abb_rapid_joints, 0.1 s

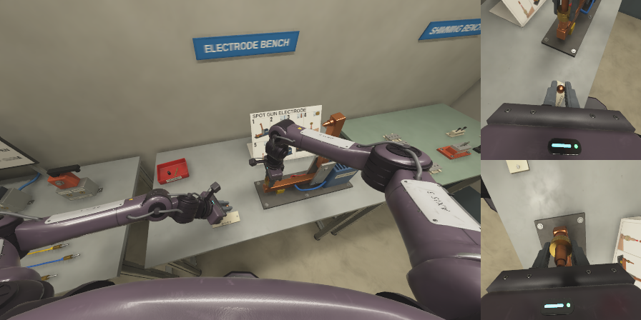R joints 76 22 -95 69 -76 -9 34, 541 -119 132, 0 -1 -100, 98 21 0, 40. L joints 41 60 -80 123 -25 -29 -115, 401 63 152, 39 -52 -77, -80 -60 0, 15. Torso joints 937. Base. Head 2 50. Camera 134 3 763, 64 2 -77, 3 -100 0
T_ROB_R: MoveAbsJ [76.2,22.1,-94.7,69.1,-76.3,-8.8,34.2], vmax, fine, tool0;
T_ROB_R: g_MoveTo 40.2;
T_ROB_L: MoveAbsJ [40.8,60.3,-79.8,123.3,-25.2,-28.6,-115.1], vmax, fine, tool0;
T_ROB_L: g_MoveTo 14.8;
Set_torso [936.9];
Set_base [0.0,0.0,0.0];
Set_head [1.8,49.9];

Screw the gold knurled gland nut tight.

T_ROB_R: MoveAbsJ [75.8,22.0,-94.2,69.0,-76.6,-9.0,61.2], vmax, fine, tool0;
T_ROB_R: g_MoveTo 30.4;
T_ROB_L: g_MoveTo 0.0;
